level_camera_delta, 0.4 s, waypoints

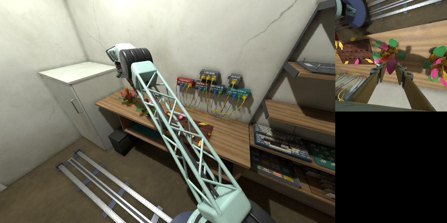R -263 463 921, 39 92 2, -68 27 68, 36. Base. Head -20 37. Camera 682, 0 60 80, 100 0 0

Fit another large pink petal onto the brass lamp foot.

R550467489529545462497 B500500500
